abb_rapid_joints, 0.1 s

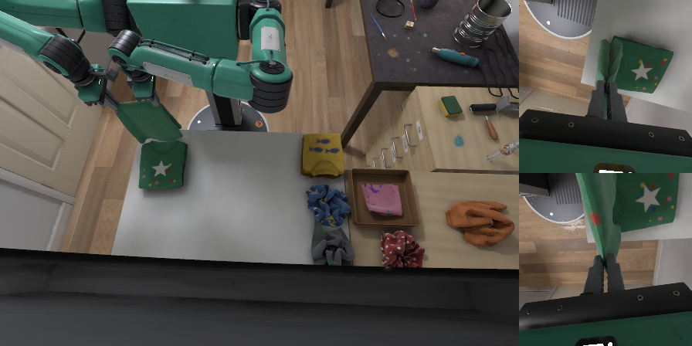R joints 137 59 -118 135 -61 82 -29, 375 -235 293, -5 6 -100, 99 13 -4, 6. L joints 107 7 -84 113 109 -86 24, 356 -100 294, -3 -7 -100, 99 12 -4, 6. Torso joints 596. Base. Camera 866 278 970, -37 -3 -93, -5 100 -1
T_ROB_R: MoveAbsJ [136.9,58.8,-118.3,134.6,-60.8,81.8,-29.1], vmax, fine, tool0;
T_ROB_R: g_MoveTo 6.4;
T_ROB_L: MoveAbsJ [107.1,6.5,-84.3,113.2,108.8,-85.5,24.4], vmax, fine, tool0;
T_ROB_L: g_MoveTo 5.6;
Set_torso [596.2];
Set_base [0.0,0.0,0.0];

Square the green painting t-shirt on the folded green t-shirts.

T_ROB_R: MoveAbsJ [136.4,60.5,-118.7,137.9,-62.1,81.0,-27.0], vmax, fine, tool0;
T_ROB_R: g_MoveTo 4.7;
T_ROB_L: MoveAbsJ [106.0,5.7,-85.0,115.3,107.8,-84.0,26.6], vmax, fine, tool0;
T_ROB_L: g_MoveTo 3.3;
Set_base [0.0,-0.2,0.0];
